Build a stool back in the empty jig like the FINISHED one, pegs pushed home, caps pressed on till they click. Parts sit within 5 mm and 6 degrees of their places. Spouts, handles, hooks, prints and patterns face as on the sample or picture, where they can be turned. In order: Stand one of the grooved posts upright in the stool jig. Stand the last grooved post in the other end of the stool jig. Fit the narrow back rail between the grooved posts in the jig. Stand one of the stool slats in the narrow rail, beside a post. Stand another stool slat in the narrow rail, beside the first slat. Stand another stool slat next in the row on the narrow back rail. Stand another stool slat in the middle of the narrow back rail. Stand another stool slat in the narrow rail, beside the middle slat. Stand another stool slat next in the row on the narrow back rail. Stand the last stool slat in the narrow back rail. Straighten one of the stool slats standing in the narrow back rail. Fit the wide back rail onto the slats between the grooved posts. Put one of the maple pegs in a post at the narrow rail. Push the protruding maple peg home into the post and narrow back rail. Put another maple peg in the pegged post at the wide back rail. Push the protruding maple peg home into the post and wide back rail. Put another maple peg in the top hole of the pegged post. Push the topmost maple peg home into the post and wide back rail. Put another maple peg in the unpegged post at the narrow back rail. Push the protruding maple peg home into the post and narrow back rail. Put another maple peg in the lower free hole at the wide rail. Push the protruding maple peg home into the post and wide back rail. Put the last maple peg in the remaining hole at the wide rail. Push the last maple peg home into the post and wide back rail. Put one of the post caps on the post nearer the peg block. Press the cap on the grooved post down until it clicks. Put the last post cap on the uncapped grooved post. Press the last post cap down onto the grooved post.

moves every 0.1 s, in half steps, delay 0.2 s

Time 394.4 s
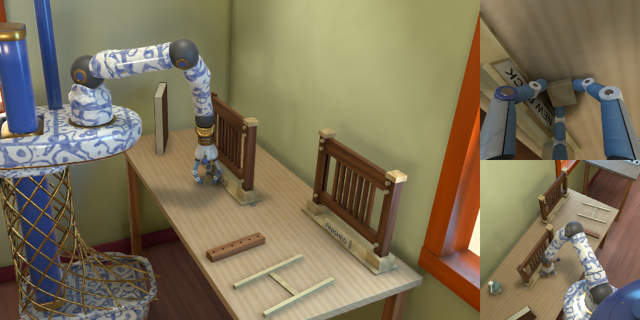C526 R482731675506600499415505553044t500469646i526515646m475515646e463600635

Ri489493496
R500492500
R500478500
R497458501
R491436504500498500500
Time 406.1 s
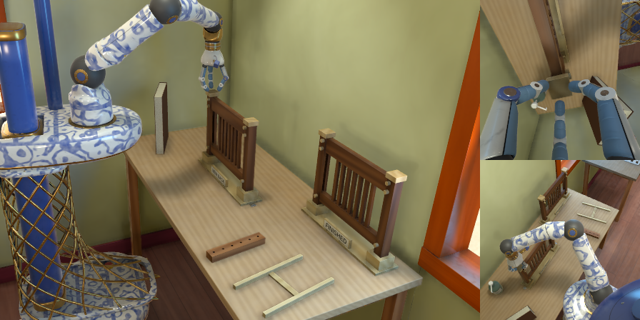C526 R483652718500600501405500531043t500468647i525514647m475514647e448568647

Ri501501500
R503508499
R507518499
R505522498
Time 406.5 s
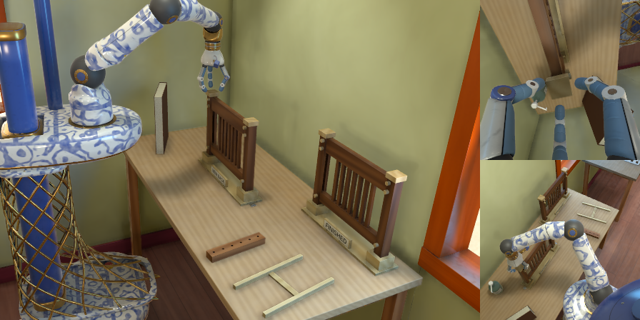C526 R483652718500600501405500531055t500464647i531517647m469517647e448568647

R503520499
R500512500
hold
hold
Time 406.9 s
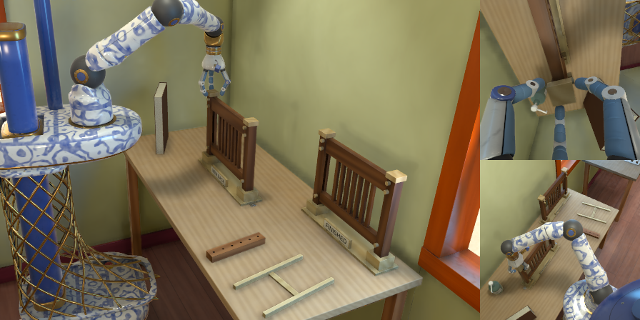C526 R484657718500600501405500531055t500464647i531518647m469517647e450570648

Rt500503500i497499500m503499500
Rt500505500i495498500m505498500
hold
Rt500505500i496497500m505497500
Rt500499500i500499500m505497500
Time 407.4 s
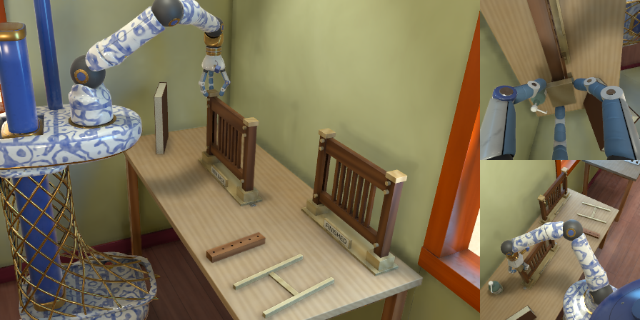C526 R484657718500600501405500531049t500467647i528516647m472516647e450570648

Rt500501500i499499500m501499500
Rt500505499i494496498m505497498
Rt500510497i489494496m509495496
Rt500512496i486492494m512493494
Ri487492495m512493495
hold
Rm510493496
hold
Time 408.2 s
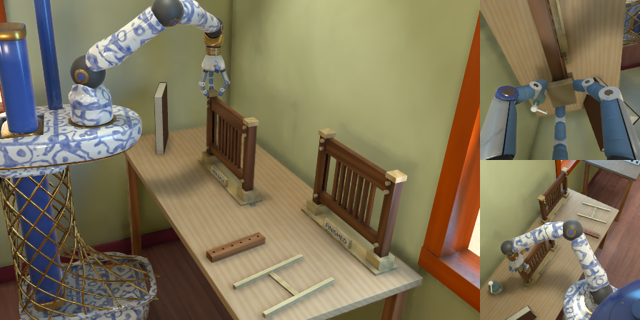C526 R484657718500600500405500531043t500469646i526515646m476515646e450570648

hold
R500494500
R500488500
R500488500
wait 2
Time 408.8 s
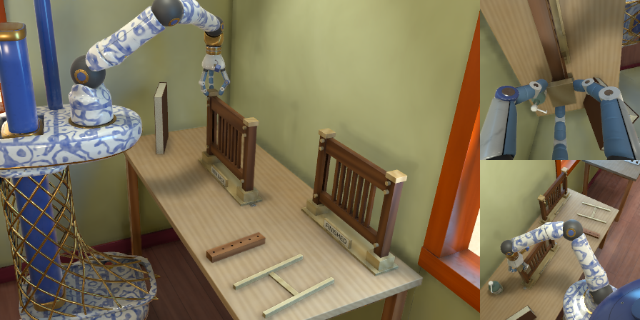C526 R484656718500600500405500531043t500469646i526516646m476514646e449570648

hold
R500504500
R500510500t500508498i491493497m508495497
Rt500503499i497498499m503498499
R498500499t500499500i501500500m499500500
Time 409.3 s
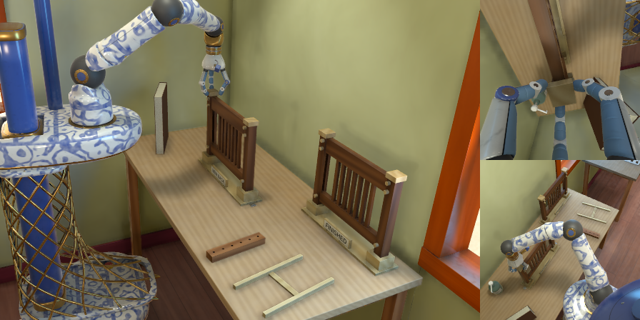C526 R485657718500600501405500531043t500469646i526516646m476514646e449570648

Rt500499500i501501500m499501500
Rt500498500i502501500m498501500
Rt500498500i502501500m498501500
Rt500497500i502501500m498501500
Rt500498500
R500498500t500499500m498501500
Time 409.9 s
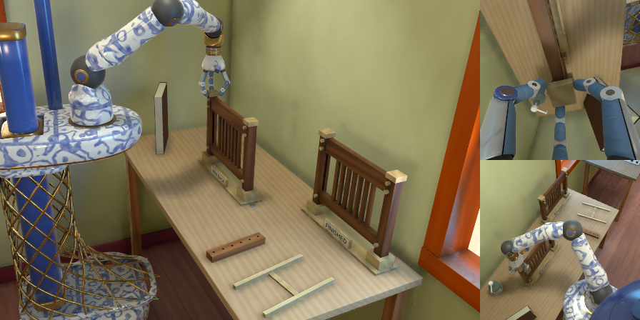C526 R484657718500600501405500531050t500466647i528517647m473516646e450570648

R500486500i501500500m498501500
R498472499t500501500m498501500
R487460494
R474452485e477474479
R456452476
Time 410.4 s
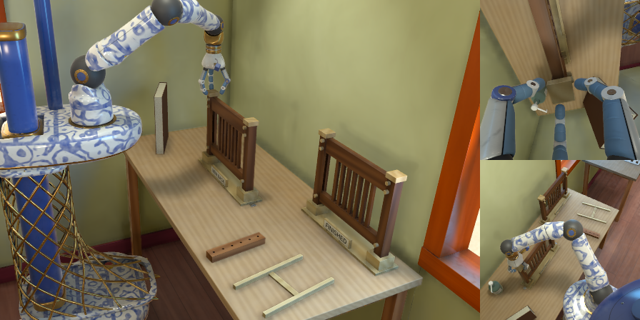C526 R484654718500600501405500531053t500465647i530518647m471517647e449569648

R445456471
R443460471
R446464473
R461474480
